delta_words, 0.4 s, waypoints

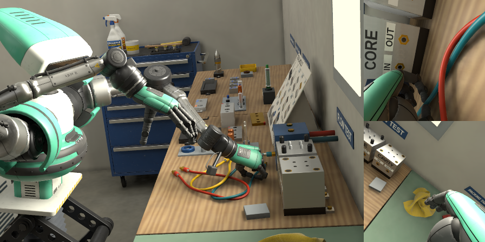R -75 394 1210, 0 100 0, 99 0 -11, 96, tips 15 -12 123, 21 106 124, 4 106 125, -13 107 122, -28 104 102. L 166 681 1610, 21 81 55, -93 1 36, 0, tips 19 -36 106, 23 -54 108, 6 -44 70, -10 -41 62, -21 -40 56. Base. Camera 1537, -3 28 96, 99 10 0

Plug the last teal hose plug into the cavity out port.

R right 0 L left 12 up 6 near 46 cw 2 open 1t498496498i497506497m500500496r500500497l500499497 B500500500
